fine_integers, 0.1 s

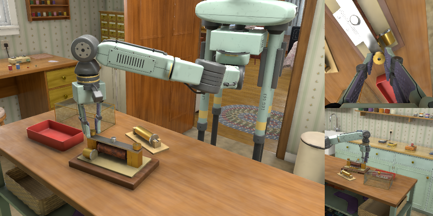R 773 -284 948, 0 0 -100, 85 -53 0, 23. Base. Camera 1394 254 1331, -84 -41 -36, -44 90 2
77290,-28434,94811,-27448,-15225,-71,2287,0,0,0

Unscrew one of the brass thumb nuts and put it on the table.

77344,-28518,94811,-23005,-21466,-67,1549,3,1,1
